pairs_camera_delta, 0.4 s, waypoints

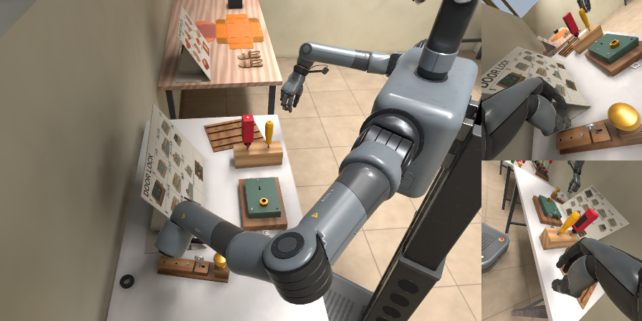R 214 -227 1493, -1 73 69, -68 50 -54, 24, tips 17 26 124, 25 67 125, 6 67 125, -13 40 67. L -151 231 1027, -1 67 74, 13 74 -66, 7, tips 17 -30 124, 25 -63 125, 6 -43 75, -13 -41 66. Base. Camera 1005, -1 -73 -69

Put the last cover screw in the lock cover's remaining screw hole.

R: position x=+0 y=+0 z=+0 rotation rx=-0.5 ry=+0.4 rz=+0.3 grip=+1 thumb thumb_x=+0 thumb_y=-1 thumb_z=+0 index index_x=+0 index_y=+0 index_z=+0 ring ring_x=+0 ring_y=+0 ring_z=+0 | L: position x=-14 y=+55 z=+32 rotation rx=-0.5 ry=-2.5 rz=-2.3 thumb thumb_x=+0 thumb_y=+0 thumb_z=+0 index index_x=+0 index_y=+1 index_z=+0 middle middle_x=+0 middle_y=+0 middle_z=+0 ring ring_x=+0 ring_y=+0 ring_z=+0 | base forward=+0 left=+0 turn_left=+0.0
